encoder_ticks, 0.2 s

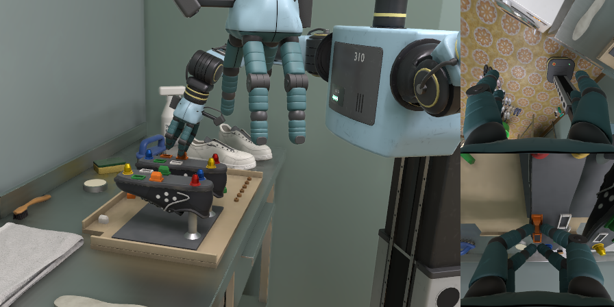R joints 88 77 -95 130 65 -82 -7, 431 -303 1084, 30 -15 -94, 45 89 0, 8, tips 19 -12 130, 19 12 131, -19 7 130, -19 -8 130. L joints -11 129 20 93 -52 93 -75, 430 388 1312, 0 0 -100, 0 -100 0, 112, tips 19 66 131, 19 -66 131, -19 -66 131, -19 66 131. Torso joints 839. Base. Camera 574 853 1413, -23 -93 -28, -97 23 3
3052,2925,962,3532,2789,1119,1966,8,19,-12,130,19,12,131,-19,7,130,-19,-8,130,1926,3510,2280,3106,1458,3111,1195,112,19,66,131,19,-66,131,-19,-66,131,-19,66,131,839,0,0,2048

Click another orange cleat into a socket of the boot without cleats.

3061,2929,971,3536,2804,1108,1959,15,19,-15,130,19,15,131,-19,13,130,-19,-13,130,1926,3510,2279,3106,1457,3111,1195,112,19,66,131,19,-66,131,-19,-66,131,-19,66,131,839,0,0,2048
